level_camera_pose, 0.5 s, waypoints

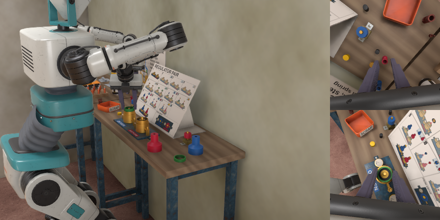R -157 547 1681, 1 88 47, 100 0 -2, 41. L -170 573 1995, 0 100 1, -96 0 28, 32. Base. Camera 629, 0 32 95, 100 0 0
R461637670501588547600500498041 L457643749500600501404500528032 B500500500

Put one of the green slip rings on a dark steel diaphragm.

R461638670501588547600500498056
